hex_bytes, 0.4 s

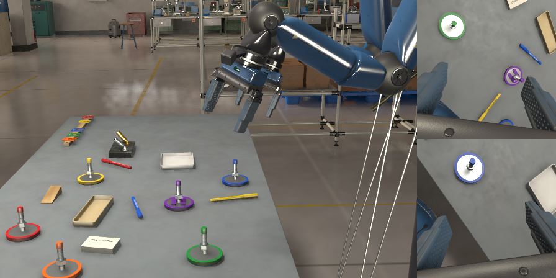R 133 366 1546, -38 90 -19, -89 -30 35, 94. L 31 279 1097, -39 92 0, -65 -27 71, 94. Camera 575, 0 29 96, 100 1 0

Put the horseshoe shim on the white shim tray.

94B7FA86D83883775B00088E6677B1833832758000
